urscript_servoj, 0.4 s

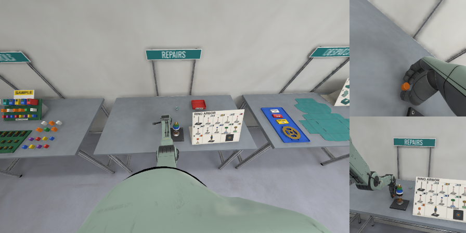R joints 13 32 44 -2 -39 3, 757 -138 19, 0 0 -100, 97 -25 0, 30, tips 19 32 148, 31 81 150, 9 81 150, -14 48 80. Torso joints 839. Base. Head -18 51. Camera 102 -24 954, 60 -20 -78, -31 -95 0
servoj([0.2234, 0.5566, 0.7677, -0.0287, -0.6812, 0.0444])
rq_move(189)
set_thumb([0.019, 0.032, 0.148])
set_index([0.031, 0.081, 0.150])
set_middle([0.009, 0.081, 0.150])
set_ring([-0.014, 0.048, 0.080])
set_torso([0.839])
set_base([0.000, 0.000, 0.0000])
set_head([-0.3165, 0.8903])

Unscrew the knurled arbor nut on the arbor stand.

servoj([0.2117, 0.4572, 1.0920, -0.1452, -0.9176, 0.2434])
rq_move(156)
set_thumb([0.019, 0.024, 0.148])
set_index([0.031, 0.088, 0.150])
set_middle([0.009, 0.088, 0.150])
set_ring([-0.014, 0.048, 0.079])
set_base([0.000, 0.000, -0.0001])
